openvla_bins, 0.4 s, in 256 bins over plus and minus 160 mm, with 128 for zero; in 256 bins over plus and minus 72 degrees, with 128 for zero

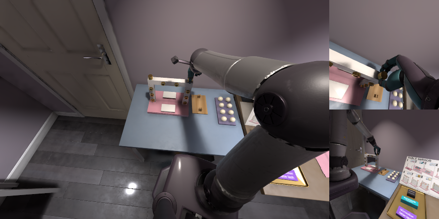R 146 -172 679, 0 53 85, 24 -82 51, 20, tips 14 29 124, 24 63 126, 6 64 126, -10 40 58, -21 40 53. Base. Camera 745, 0 -53 -85

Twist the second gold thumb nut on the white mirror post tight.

128 128 128 128 102 87 94 128 123 128 127 137 127 128 136 127 128 128 129 128 128 129 128 128 128
